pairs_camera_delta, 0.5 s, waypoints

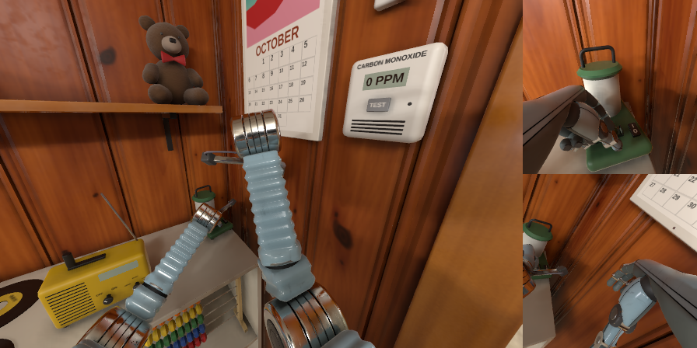R 2 60 484, 0 95 32, 16 -32 93, 108, tips 16 23 126, 25 155 127, 7 155 127, -11 156 122, -28 156 103. L -190 206 743, 39 68 62, 69 23 -69, 2, tips 17 -69 129, 17 -105 126, 6 -70 79, -9 -63 71, -21 -60 62. Camera 491, 0 -95 -32

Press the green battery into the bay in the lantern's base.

R: position x=+0 y=+0 z=+2 rotation rx=-0.1 ry=+0.0 rz=+0.0 | L: position x=-1 y=+1 z=-1 rotation rx=-1.3 ry=-0.1 rz=-0.2 grip=+3 thumb thumb_x=-1 thumb_y=-1 thumb_z=+0 index index_x=-2 index_y=-7 index_z=+3 middle middle_x=+0 middle_y=+1 middle_z=+1 ring ring_x=-1 ring_y=+0 ring_z=+0 little little_x=+1 little_y=+0 little_z=+0
